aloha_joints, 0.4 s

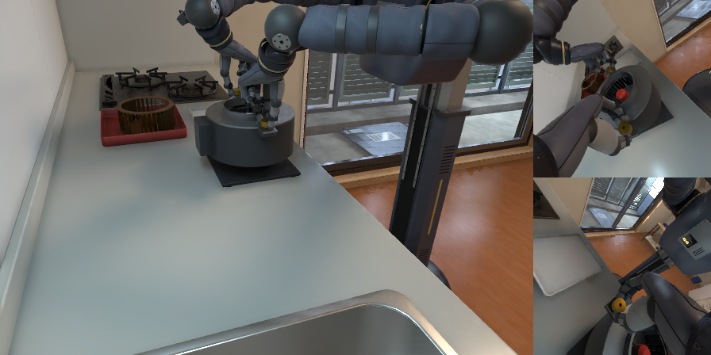R joints 99 -4 -110 49 -54 115 27, 521 -18 161, 0 -1 -100, -91 -42 0, 19, tips 15 30 124, 24 65 125, 6 63 125, -10 43 56, -22 42 51. L joints 95 57 -96 94 123 -65 -56, 518 218 162, 0 0 -100, -9 100 0, 19, tips 15 -30 124, 24 -64 125, 6 -64 125, -10 -43 56, -22 -42 51. Torso joints 696. Base. Camera 784 979 454, -29 -83 -47, -95 32 2
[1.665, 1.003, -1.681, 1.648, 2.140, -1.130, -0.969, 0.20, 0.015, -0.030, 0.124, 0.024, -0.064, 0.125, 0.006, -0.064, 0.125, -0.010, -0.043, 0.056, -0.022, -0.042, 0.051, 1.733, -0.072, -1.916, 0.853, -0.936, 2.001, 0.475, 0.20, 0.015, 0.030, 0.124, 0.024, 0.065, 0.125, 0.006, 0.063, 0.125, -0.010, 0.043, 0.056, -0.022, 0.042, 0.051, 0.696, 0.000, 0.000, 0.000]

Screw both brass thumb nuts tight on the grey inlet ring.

[1.628, 0.722, -1.645, 1.293, 2.252, -1.695, -1.776, 0.05, 0.016, -0.048, 0.118, 0.023, -0.055, 0.122, 0.006, -0.056, 0.122, -0.010, -0.043, 0.056, -0.021, -0.041, 0.051, 1.709, 0.181, -1.820, 1.040, -0.724, 1.637, 1.269, 0.04, 0.018, 0.051, 0.118, 0.022, 0.055, 0.122, 0.006, 0.055, 0.121, -0.010, 0.043, 0.056, -0.021, 0.041, 0.052, 0.695, 0.000, 0.000, 0.000]
